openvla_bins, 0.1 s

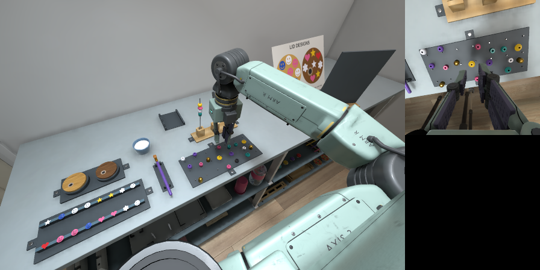R 66 7 571, 0 70 71, 96 -21 21, 21. Base. Head -28 45. Camera 524, 0 -71 -71

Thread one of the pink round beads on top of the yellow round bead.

135 144 130 128 132 133 45 128 128 128 128 128
